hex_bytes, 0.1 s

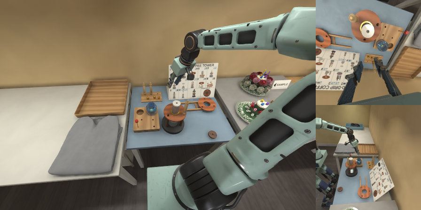R 93 431 533, -18 94 29, -85 0 -53, 42. Base. Camera 763, 0 76 64, 100 0 0

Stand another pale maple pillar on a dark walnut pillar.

71D80B8CB800800800B25800800800
